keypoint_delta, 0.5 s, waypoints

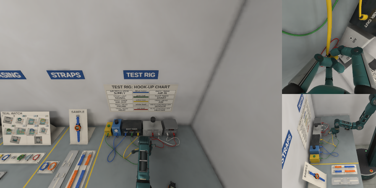R 61 780 414, 27 75 61, 28 -66 70, 22, tips 0 30 106, 11 7 136, -13 8 137. Base. Head 0 33. Camera 1640, 0 55 84, 100 0 0

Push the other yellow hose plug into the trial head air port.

R520500555453503503431526489t500500501i488493490m513492490 B500500500
